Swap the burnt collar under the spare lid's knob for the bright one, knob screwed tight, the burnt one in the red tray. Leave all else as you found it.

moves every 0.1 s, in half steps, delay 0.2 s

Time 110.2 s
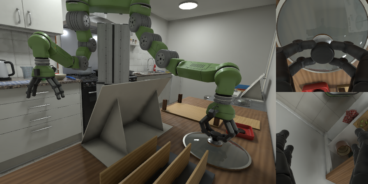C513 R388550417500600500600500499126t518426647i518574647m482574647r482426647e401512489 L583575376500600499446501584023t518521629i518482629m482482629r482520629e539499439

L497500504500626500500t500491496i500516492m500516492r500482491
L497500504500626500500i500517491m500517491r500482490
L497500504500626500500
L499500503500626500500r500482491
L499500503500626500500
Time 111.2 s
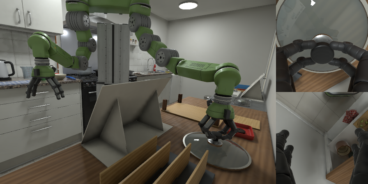C513 R388551417500600500600500499126t518426647i518574647m482574647r482426647e401512489 L583575377500600500599500490022t518520629i518482629m482482629r482519629e539497439

L498500501499626498500
L498500501500624500500
L498500501502624499500
L498500501499626498500
L498500501499626498500
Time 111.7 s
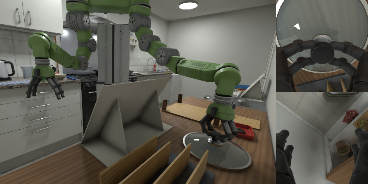C513 R388550417500600500600500499126t518426647i518574647m482574647r482426647e401512489 L583575377500600500534500406022t518520629i518482629m482482629r482519629e539496438

L498500501500626500500t500494497i500513494m500512494r500487493
L498500501500626500500t500498499i500505498m500505498r500495498
L498500501500626500500t500501500i500500501m500500501r500500501
L498500501500628500500t500501500i500499500m500499500r500501500
L496500502500610500500t500501500i500499500m500499500r500501500
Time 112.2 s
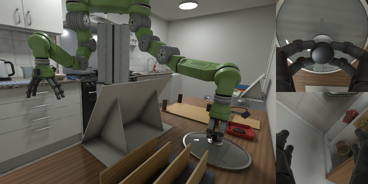C513 R388550417500600500600500499126t518426647i518574647m482574647r482426647e401512489 L583575377500600500430500428024t518521629i518482629m482481629r482520629e539494438

L496498502500526500500t500502500i500498500m500498500r500501500
L496494502500434500500t500506502i500494500m500494500r500505500
L496494502500384500500t500507502i500493500m500493500r500506500
L498494501500374500500t501503501i500493501m500494501r500506501
L499496503499376498500i500497501m500497501r500502501
